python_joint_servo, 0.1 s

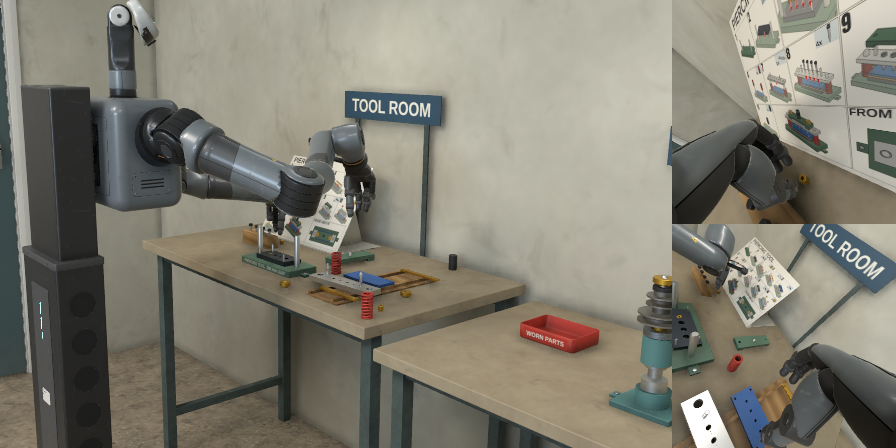R joints 33 62 -29 116 60 -67 20, 595 -209 1017, 1 0 -100, 88 47 1, 69, tips 17 4 124, 27 89 125, 6 89 125, -13 40 66. L joints 47 23 -34 49 3 -78 87, 727 324 853, 2 5 -100, -50 -87 -6, 19, tips 17 -29 123, 25 -64 125, 6 -65 125, -13 -40 67. Torso joints 686. Base. Camera -741 -1735 1393, 63 75 -20, 77 -64 1
right.servo_j([0.574, 1.089, -0.513, 2.023, 1.050, -1.175, 0.352])
right.gripper.move(0.069)
right.move_thumb(0.017, 0.004, 0.124)
right.move_index(0.027, 0.089, 0.125)
right.move_middle(0.006, 0.089, 0.125)
right.move_ring(-0.013, 0.040, 0.066)
left.servo_j([0.816, 0.395, -0.596, 0.854, 0.055, -1.367, 1.517])
left.gripper.move(0.019)
left.move_thumb(0.017, -0.029, 0.123)
left.move_index(0.025, -0.064, 0.125)
left.move_middle(0.006, -0.065, 0.125)
left.move_ring(-0.013, -0.040, 0.067)
torso.move(0.686)
base.move(0.000, 0.000, 0.000)

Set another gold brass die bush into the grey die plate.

right.servo_j([0.574, 1.089, -0.513, 2.021, 1.050, -1.175, 0.351])
right.gripper.move(0.068)
left.servo_j([0.834, 0.377, -0.608, 0.798, 0.057, -1.336, 1.525])
left.move_index(0.025, -0.065, 0.125)
